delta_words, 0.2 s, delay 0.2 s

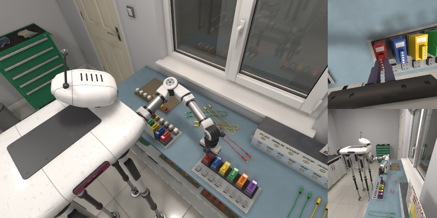R 160 1024 528, 0 100 0, 73 0 -69, 11. Base. Camera 1127, -8 75 66, 99 10 0

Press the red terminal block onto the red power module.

R down 15 close 11 B500500500
